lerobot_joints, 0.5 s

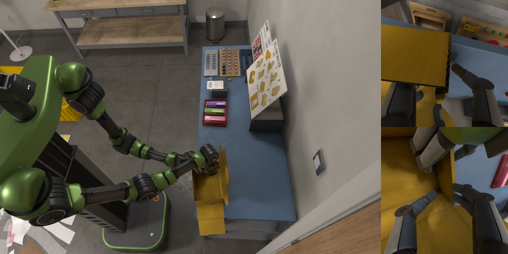R joints -32 38 54 -13 -97 -62, 602 135 885, 2 45 -90, -6 89 44, 28, tips 0 -23 146, 12 22 147, -12 21 147. L joints -20 3 92 -44 -90 -56, 549 157 825, 46 0 -89, -10 99 -5, 26, tips 0 22 145, 12 -21 146, -12 -21 147. Torso joints 667. Base. Camera 620 -424 2155, -10 54 -83, 100 4 -9
{"right_j1.pos": -31.8, "right_j2.pos": 38.4, "right_j3.pos": 54.0, "right_j4.pos": -13.1, "right_j5.pos": -96.9, "right_j6.pos": -61.5, "right_grip.pos": 22, "right_thumb_x.pos": 0.0, "right_thumb_y.pos": -23.4, "right_thumb_z.pos": 145.8, "right_index_x.pos": 11.5, "right_index_y.pos": 22.0, "right_index_z.pos": 147.0, "right_middle_x.pos": -11.5, "right_middle_y.pos": 21.0, "right_middle_z.pos": 146.9, "left_j1.pos": -19.6, "left_j2.pos": 2.5, "left_j3.pos": 92.3, "left_j4.pos": -44.0, "left_j5.pos": -90.3, "left_j6.pos": -56.2, "left_grip.pos": 21, "left_thumb_x.pos": 0.0, "left_thumb_y.pos": 22.2, "left_thumb_z.pos": 145.3, "left_index_x.pos": 11.5, "left_index_y.pos": -21.3, "left_index_z.pos": 146.3, "left_middle_x.pos": -11.5, "left_middle_y.pos": -21.2, "left_middle_z.pos": 146.7, "t1.pos": 667.4, "forward.pos": 0.0, "left.pos": 0.0, "turn_left.pos": 0.0}

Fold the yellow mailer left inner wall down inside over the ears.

{"right_j1.pos": -32.2, "right_j2.pos": 39.1, "right_j3.pos": 50.9, "right_j4.pos": -14.3, "right_j5.pos": -95.7, "right_j6.pos": -60.5, "right_grip.pos": 11, "right_thumb_x.pos": 0.0, "right_thumb_y.pos": -23.3, "right_thumb_z.pos": 145.8, "right_index_x.pos": 11.5, "right_index_y.pos": 9.5, "right_index_z.pos": 144.6, "right_middle_x.pos": -11.5, "right_middle_y.pos": 19.1, "right_middle_z.pos": 146.8, "left_j1.pos": -12.7, "left_j2.pos": 1.3, "left_j3.pos": 100.4, "left_j4.pos": -31.4, "left_j5.pos": -88.6, "left_j6.pos": -68.8, "left_grip.pos": 21, "left_thumb_x.pos": 0.0, "left_thumb_y.pos": 21.9, "left_thumb_z.pos": 145.4, "left_index_x.pos": 11.5, "left_index_y.pos": -21.7, "left_index_z.pos": 146.2, "left_middle_x.pos": -11.5, "left_middle_y.pos": -21.3, "left_middle_z.pos": 146.6, "t1.pos": 666.6, "forward.pos": 0.0, "left.pos": 0.0, "turn_left.pos": 0.0}
